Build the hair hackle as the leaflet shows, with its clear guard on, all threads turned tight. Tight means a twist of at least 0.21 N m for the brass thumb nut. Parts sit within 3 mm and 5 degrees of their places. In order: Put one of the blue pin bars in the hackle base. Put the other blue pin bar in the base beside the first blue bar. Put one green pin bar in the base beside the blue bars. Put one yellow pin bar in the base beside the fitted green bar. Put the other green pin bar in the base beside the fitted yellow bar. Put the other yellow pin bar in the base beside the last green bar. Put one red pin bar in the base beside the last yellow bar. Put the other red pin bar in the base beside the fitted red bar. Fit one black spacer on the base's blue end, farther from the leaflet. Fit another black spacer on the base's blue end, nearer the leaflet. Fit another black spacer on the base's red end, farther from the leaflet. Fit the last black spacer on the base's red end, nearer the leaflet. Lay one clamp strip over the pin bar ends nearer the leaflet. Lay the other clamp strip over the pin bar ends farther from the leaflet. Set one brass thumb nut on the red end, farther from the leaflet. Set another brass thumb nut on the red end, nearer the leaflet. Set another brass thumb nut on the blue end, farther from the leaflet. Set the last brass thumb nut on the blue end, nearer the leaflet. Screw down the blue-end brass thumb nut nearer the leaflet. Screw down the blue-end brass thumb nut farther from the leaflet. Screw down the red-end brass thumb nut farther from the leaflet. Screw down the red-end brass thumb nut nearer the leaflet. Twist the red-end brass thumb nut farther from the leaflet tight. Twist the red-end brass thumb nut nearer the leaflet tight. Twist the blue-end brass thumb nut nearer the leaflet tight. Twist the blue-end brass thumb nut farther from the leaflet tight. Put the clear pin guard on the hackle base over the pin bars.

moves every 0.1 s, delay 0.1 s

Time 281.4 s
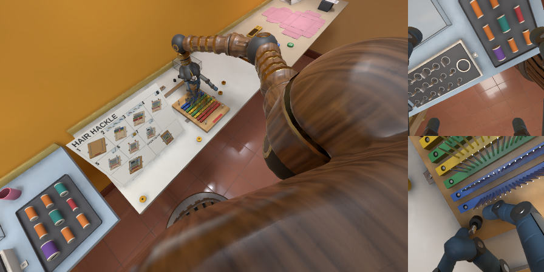C561 R487681435524596490413526542103t500352655i527500679m500474614r473500679e554586385 L319608224500600500544500590196t500610679i610500679m500390679r390500679e363558131

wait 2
R502493500
R502484500
R501473499
R501464499e501480504
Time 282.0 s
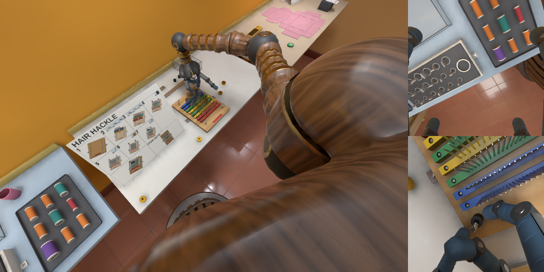C561 R487678435524596490413526542103t500352655i527500679m500474614r473500679e555584385 L319608224500600500544500590196t500610679i610500679m500390679r390500679e363558131

R501454500e502474504
R501449500e502475503
R502448499e501475503
R502448500e501473502
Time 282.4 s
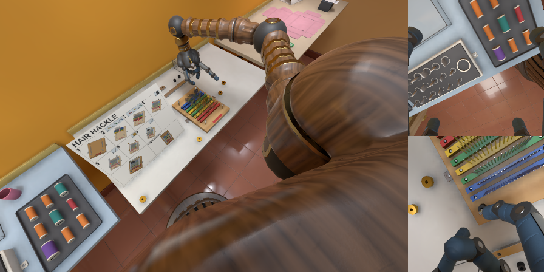C561 R487659435524597491413526542103t500352655i527500679m500474614r473500679e558574387 L319608224500600500544500590196t500610679i610500679m500390679r390500679e363558131

R500447499e498472502
R498447497499501500500e496474501
R491452491499503500500e492468500
R483460483500505501500e489467500
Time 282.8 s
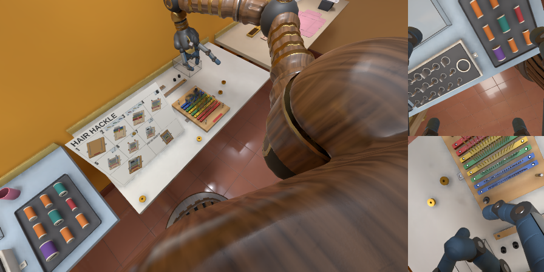C561 R487634434524597490413526543103t500352655i527500679m500474614r473500679e559560387 L319607224500600500544500590196t500610679i610500679m500390679r390500679e363558131

R473474474501507501500e486480500
R466487468500509502500e484495501
R463496465500510503500e482501502
R462499465501510503500e480502502
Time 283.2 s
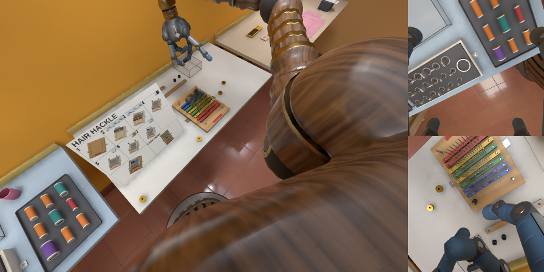C561 R475623424521597489418524552103t500352655i527500679m500474614r473500679e555551387 L319607224500600500544500590196t500610679i610500679m500390679r390500679e363558131

R463500465501510503500e479505502
R463500464501510503500e479503501
R464500464501510503500e477503501
R463499465501510502500e476502500
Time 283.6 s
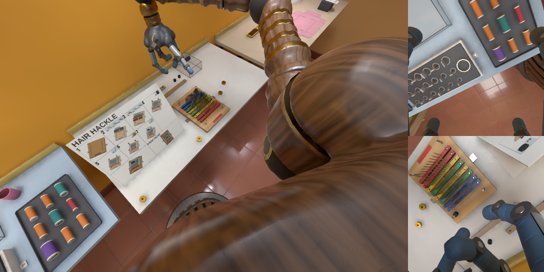C561 R457622408516598489427519565103t500352655i527500679m500474614r473500679e547551387 L319607224500600500544500590196t500610679i610500679m500390679r390500679e363558131

R463499465501510502500e472503500
R463500465501510503500e473503499
R463500465501510503500e472503498
R464499465501510503500e470501497
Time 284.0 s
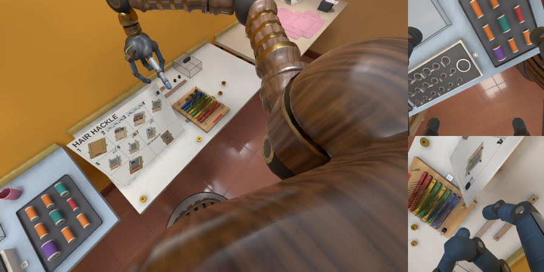C561 R440623393511599489437516576103t500352655i527500679m500474614r473500679e536552387 L319608224500600500544500590196t500610679i610500679m500390679r390500679e363558131

R464499464502510502500e468501496
R463499464502510502500e465499494
R463499465502510502500e466500493
R463499465502510502500e464500491
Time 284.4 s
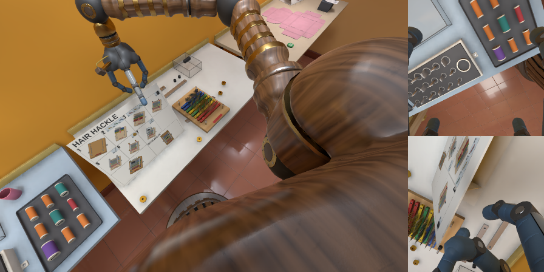C561 R423623377507599490450512586103t500352655i527500679m500474614r473500679e522551385 L319608224500600500544500590196t500610679i610500679m500390679r390500679e363558131

R463499465502509503500e464502490
R463499465502509502500e462508488
R463499465502510502500e460507486
R463500464502510502500e461503484
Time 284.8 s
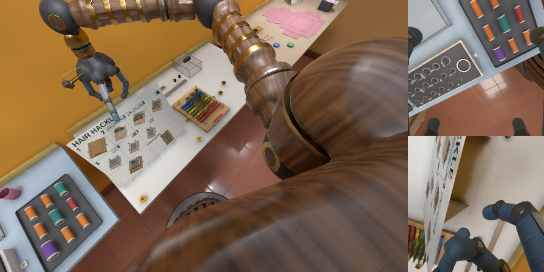C561 R405622361504600493464508593103t500352655i527500679m500474614r473500679e506551381 L319607224500600500544500590196t500610679i610500679m500390679r390500679e363558131

R463499464503510502500e460498481
R464499464503510502500e458497478
R464500464503510502500e459499476
R464503466502509501500e460504474
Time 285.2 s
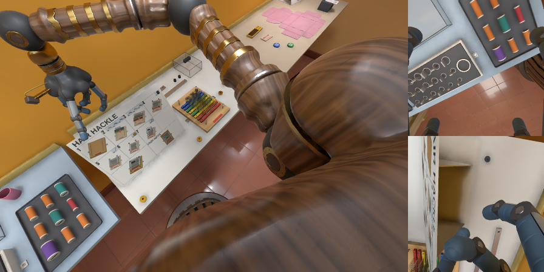C561 R388623345502600496479504598103t500352655i527500679m500474614r473500679e489551373 L319608224500600500544500590196t500610679i610500679m500390679r390500679e363558131

R468515469502508501500e462509474
R474529474502507501500e469514477
R485541485501504502500
R495548494
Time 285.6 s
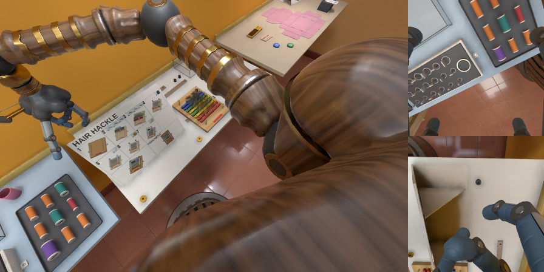C561 R373630332501600499492501600103t500352655i527500679m500474614r473500679e473554362 L319608224500600500544500590196t500610679i610500679m500390679r390500679e363558132

R500551499500500501500e495528496
R502552500e495527495
R502551500e497531495
R502550500e497529494
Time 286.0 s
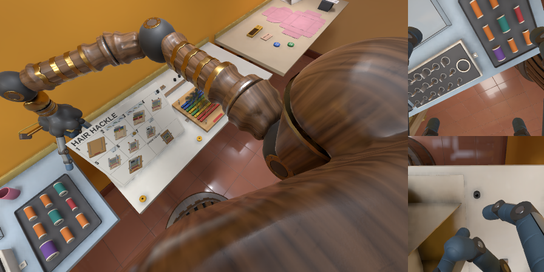C561 R371651330501600500494500600103t500352655i527500679m500474614r473500679e470565360 L319607224500600500544500590196t500610679i610500679m500390679r390500679e363557132

R502545500e496526493
R502536500e497522494
R502525499e496516494
R501515500
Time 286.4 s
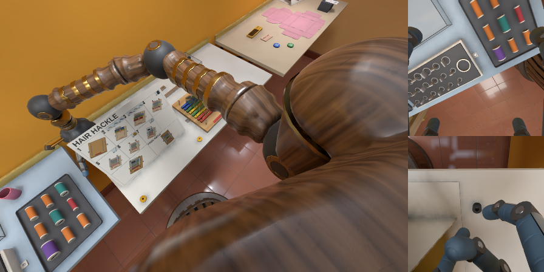C561 R371672330501600500494500600103t500352655i527500679m500474614r473500679e469577358 L319608224500600500544500590196t500610679i610500679m500390679r390500679e363558132

R501506500
hold
hold
hold
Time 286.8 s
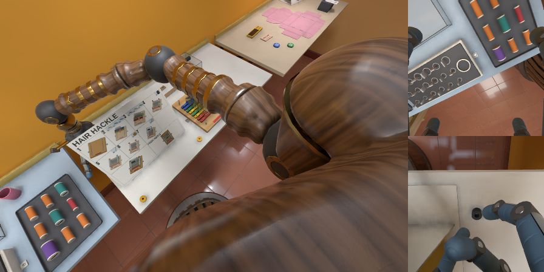C561 R371677330500600500493500600103t500352655i527500679m500474614r473500679e469580357 L319607224500600500544500590196t500610679i610500679m500390679r390500679e363558132

hold
hold
R502498500
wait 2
R501499499
hold
R502502500
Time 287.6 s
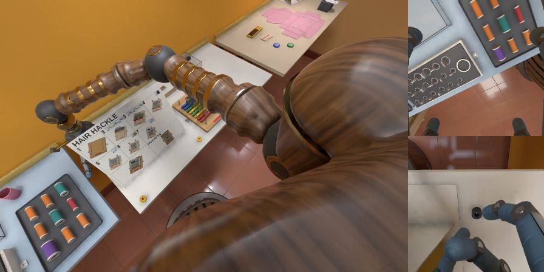C561 R371677331500600500493500600103t500352655i527500679m500474614r473500679e469580357 L319607224500600500544500590196t500610679i610500679m500390679r390500679e363558132

R503507502
R503514503
R503519503
R503518501
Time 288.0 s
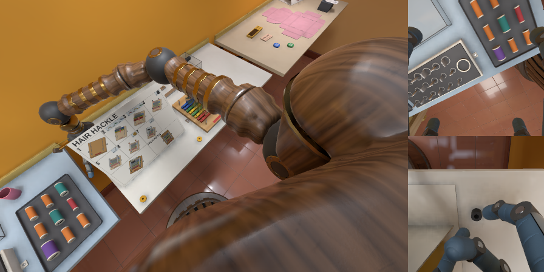C561 R371680331500600500493500600103t500352655i527500679m500474614r473500679e469582357 L319607224500600500544500590196t500610679i610500679m500390679r390500679e363558132

R502513500e497506495
R501507500
hold
R502499500
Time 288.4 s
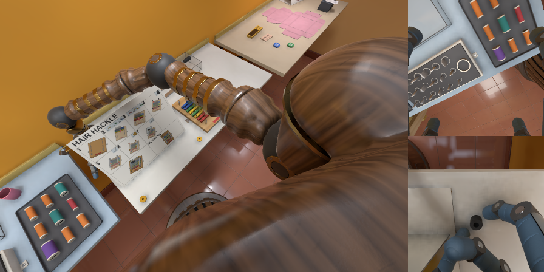C561 R372687332500600500493500600103t500352655i527500679m500474614r473500679e469585356 L319607224500600500544500590196t500610679i610500679m500390679r390500679e363558132

hold
hold
Ri493500500r507500500
hold
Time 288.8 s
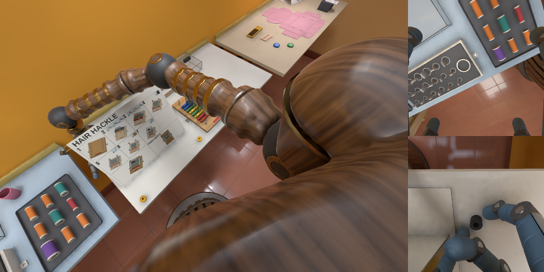C561 R372687332500600500493500600103t500352655i527500679m500474614r473500679e469585356 L319607224500600500544500590196t500610679i610500679m500390679r390500679e363558132

Ri493500500r507500500
Ri494500500r507501500
Rr505501499
hold
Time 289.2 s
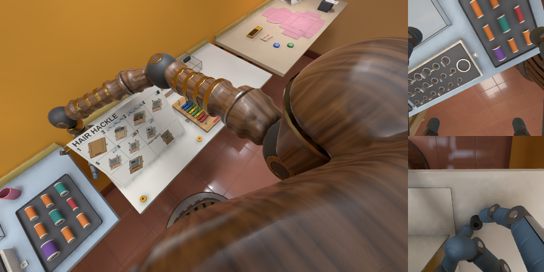C561 R372687332500600500493500600103t500352655i519500680m500474614r481500680e469585356 L319607224500600500544500590196t500610679i610500679m500390679r390500679e363558132

Ri497500499r504500498
Ri495500497r504500497
Ri494501496r505499497
Ri493501496
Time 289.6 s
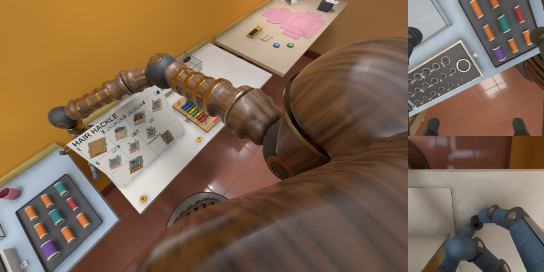C561 R372687332500600500493500600103t500352655i518500680m500474614r482500679e469585356 L319607224500600500544500590196t500610679i610500679m500390679r390500679e363558132

Ri493501495r505498497
Ri492500496
Rr506499497
R501495500i493500498r507500497
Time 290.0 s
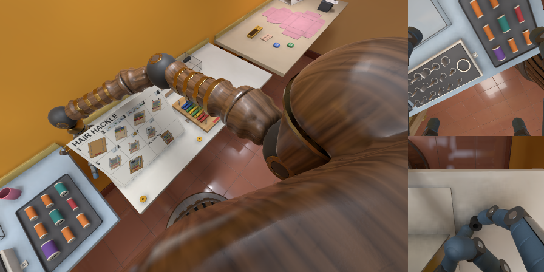C561 R372687332500600500493500600103t500352655i517500678m500474614r482499679e469585356 L319607224500600500544500590196t500610679i610500679m500390679r390500679e363558132

R501491500r509501497
R501486499
R502483499
R502480500
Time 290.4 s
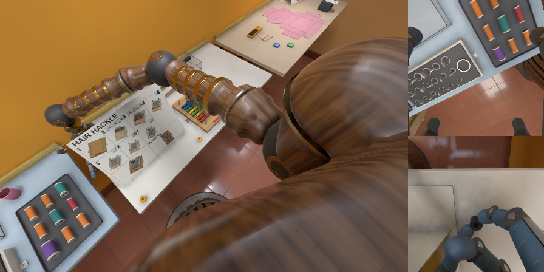C561 R372682332500600500493500600103t500352655i517500679m500474614r482500680e469584357 L319607224500600500544500590196t500610679i610500679m500390679r390500679e363558132

R501479500
R501483499500501500500e496490499
R501489500
R501494500
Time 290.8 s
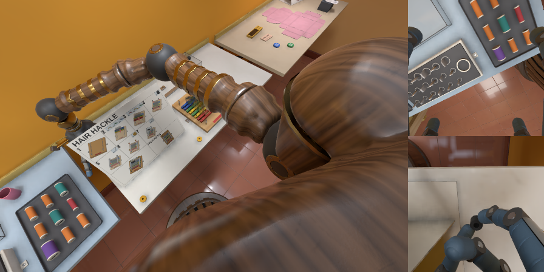C561 R372675332500600500494500600103t500352655i518500679m500474614r483500680e470579358 L319607224500600500544500590196t500610679i610500679m500390679r390500679e363558132

hold
hold
R503498506500499500500
R504497515500498500500
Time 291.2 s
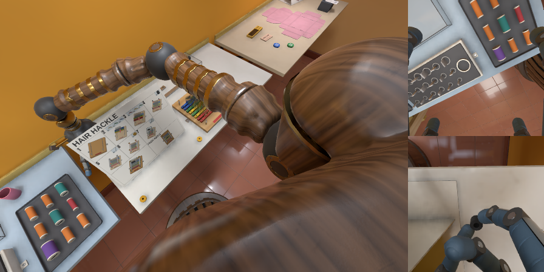C561 R372674332500600500494500600103t500352655i518500679m500474614r483500680e470578359 L319608224500600500544500590196t500610679i610500679m500390679r390500679e363558132

R506496526499497501500
R508495534499496501500
R509493539499495501500e511497510
R509493541499495501500e510496509
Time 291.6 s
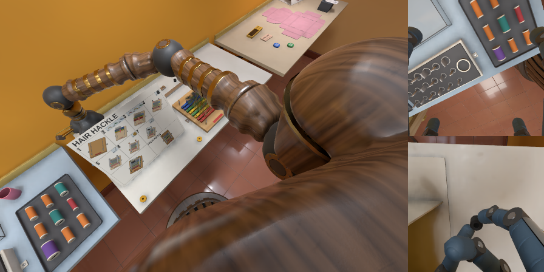C561 R374672345499600499489501599103t500352655i518500679m500474614r483500680e475578362 L319607224500600500544500590196t500610679i610500679m500390679r390500679e363558132

R509493542499495501500
R508493542499495500500
R509493543499495500500
R509492542499495501500
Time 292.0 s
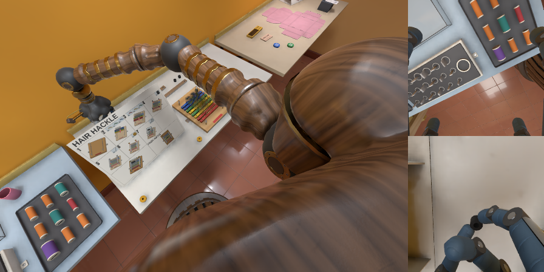C561 R377670363499600496480503598103t500352655i518500679m500474614r483500680e480577367 L319608224500600500544500590196t500610679i610500679m500390679r390500679e363558131

R509493543500496501500e504497503
R509493542500496501500e499497501
R509492542499495500500e498500498
R510493541499494500500e498501497
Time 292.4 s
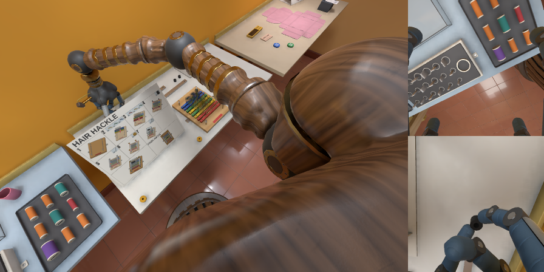C561 R381667383498600495473505596103t500352655i518500679m500474614r483500680e484576369 L319608224500600500544500590196t500610679i610500679m500390679r390500679e363558131

R517492537500493501500e505499504
R526490533500492501500e514496510
R532489530500491501500e520497513
R533489528500490501500e520496513
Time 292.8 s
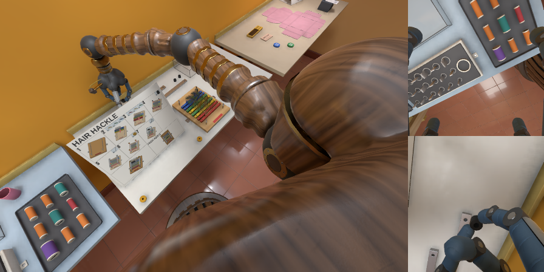C561 R389663399498600493462506592103t500352655i518500679m500474614r483500680e488575372 L319607224500600500544500590196t500610679i610500679m500390679r390500679e363558131

R533490527500490500500e521496510
R533490527500490500500e518497510
R533490527499490500500e520497508
R535493525499491500500e521499508
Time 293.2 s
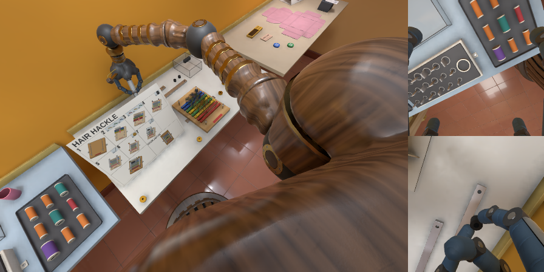C561 R403659411498600492447506585103t500352655i518500679m500474614r483500680e500572379 L319607224500600500544500590196t500610679i610500679m500390679r390500679e363558131

R537501517501494500500e526501510
R540512508502497499500e532505510
R541517504e532507509
R540517504501499500500e534507507
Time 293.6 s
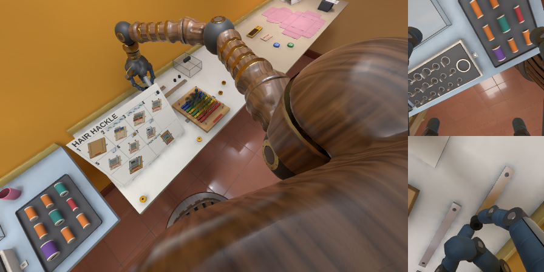C561 R420662418499600494441505580103t500352655i518500679m500474614r483500680e514573383 L319607224500600500544500590196t500610679i610500679m500390679r390500679e363558131

R540518504501499500500e532507506
R541518503501499499500
R541517503502499499500
R540517503
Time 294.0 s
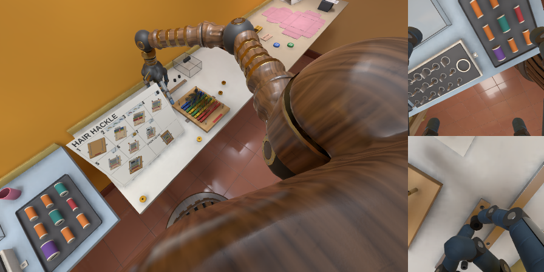C561 R437670420500600496439503579103t500352655i518500679m500474614r483500680e531575387 L319607224500600500544500590196t500610679i610500679m500390679r390500679e363558131

R540516502501499500500e531505501
R539511498502497499500
R533496486502492499500
R525482474501488499500
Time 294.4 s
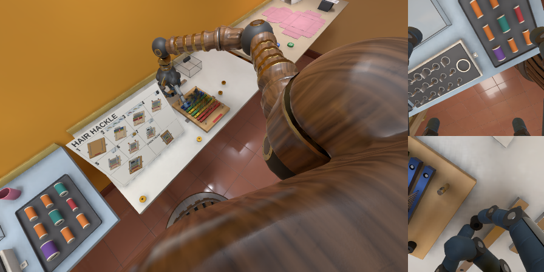C561 R454675419501600499436501577103t500352655i518500679m500474614r483500680e547577387 L319607224500600500544500590196t500610679i610500679m500390679r390500679e363558131

R520482471500489499500e524486499
R516488472499492500500e517489499
R510496480499495500500
R505502489499497499500
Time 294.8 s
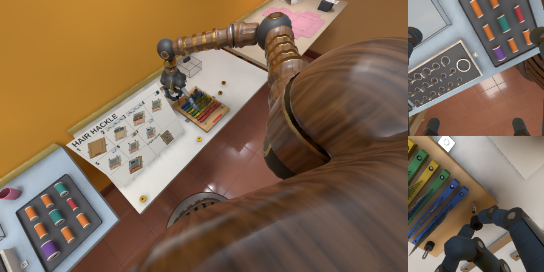C561 R462670408501600501425500567103t500352655i518500679m500474614r483500680e559572387 L319608224500600500544500590196t500610679i610500679m500390679r390500679e363558131

R503503496
R501500499499500500500
hold
hold
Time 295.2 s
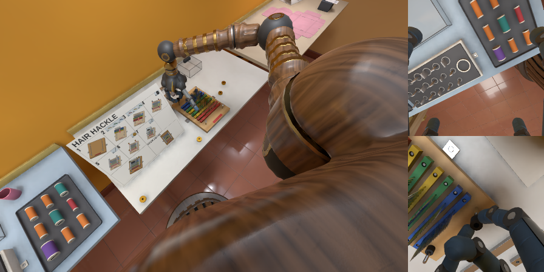C561 R462670406501600500424501565103t500352655i518500679m500474614r483500680e561572386 L319608224500600500544500590196t500610679i610500679m500390679r390500679e363558131

R502503499
R502507499
R501509500
R501510500
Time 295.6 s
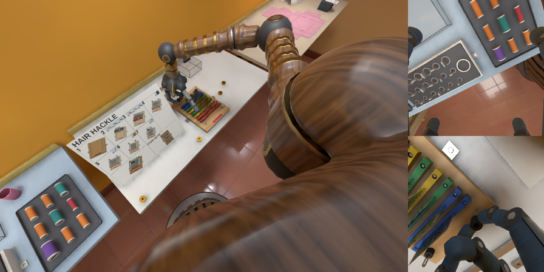C561 R463673405501600499424502565103t500352655i518500679m500474614r483500680e560573386 L319608224500600500544500590196t500610679i610500679m500390679r390500679e363558131

R502514500
R502517500
R501515499
R501510499e493503501
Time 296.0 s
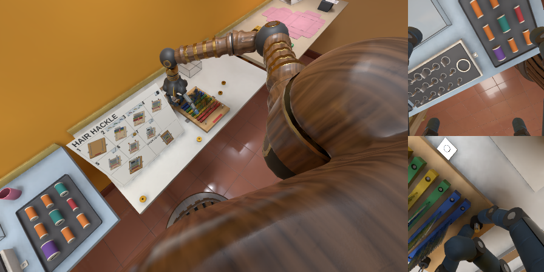C561 R463679406502600499424502565103t500352655i518500679m500474614r483500680e560577386 L319608224500600500544500590196t500610679i610500679m500390679r390500679e363558131

R501504500501500500500e495500501
R501500500
R501499500500500500500
hold
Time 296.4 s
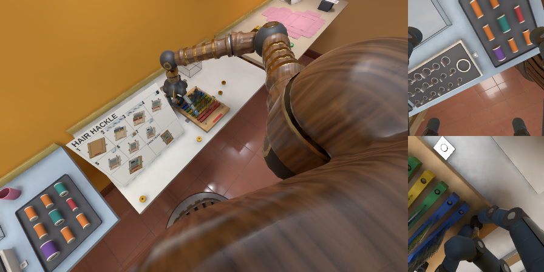C561 R463681406502600500424501565103t500352655i518500679m500474614r483500680e559577386 L319607224500600500544500590196t500610679i610500679m500390679r390500679e363558131

Ri507500500r493500500
hold
Ri507500500r493500500
Ri508500501r492500501
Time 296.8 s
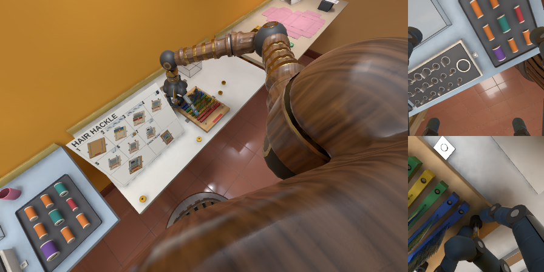C561 R463681406502600500424502565103t500352655i522500679m500474614r478500679e559578386 L319607224500600500544500590196t500610679i610500679m500390679r390500679e363558131

Ri504500500r496500500
hold
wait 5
R502500499
hold
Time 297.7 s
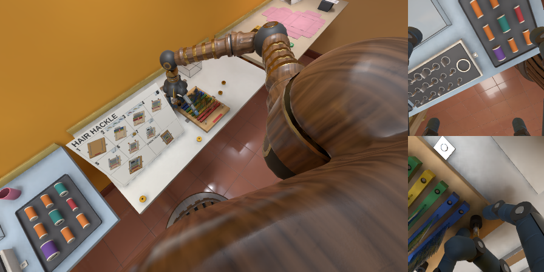C561 R463681406502600500424502565103t500352655i527500679m500474614r473500679e559577386 L319607224500600500544500590196t500610679i610500679m500390679r390500679e363558131

hold
R501500500
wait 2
R501493500
R501484501500499500500
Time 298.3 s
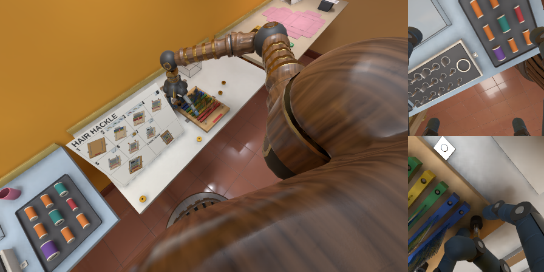C561 R463681406502600500424502565103t500352655i527500679m500474614r473500679e559578386 L319607224500600500544500590196t500610679i610500679m500390679r390500679e363558131

R501474504500496499500
R500470507499493499500e494481503
R499476512498488498500
R499486517497485497500
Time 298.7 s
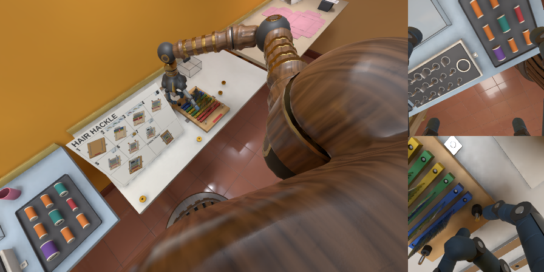C561 R462671407503600500421503561103t500352655i527500679m500474614r473500679e559571387 L319607224500600500544500590196t500610679i610500679m500390679r390500679e362558131

R499494519497483496500
R499498519498483496500
R499500518499483497500
R499500519500483497500e480498501
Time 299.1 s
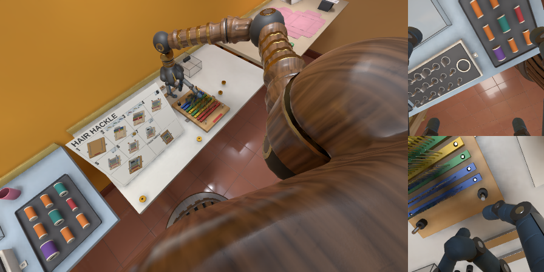C561 R462667415509600497408510539103t500352655i527500679m500474614r473500679e552569388 L319607224500600500544500590196t500610679i610500679m500390679r390500679e363558131

R499499519500483496500e477497501
R498499518500483496500e478498500
R499500518500483496500e479500500
R499500518501483496500e478498500
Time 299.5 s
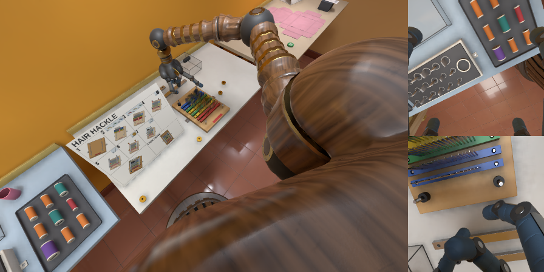C561 R461668424515599498402515512103t500352655i527500679m500474614r473500679e544569388 L319608224500600500544500590196t500610679i610500679m500390679r390500679e363558131

R499500518501483496500e481501499
R499498518501483496500e480500499
R499500517501483496500
R499499517502483496500
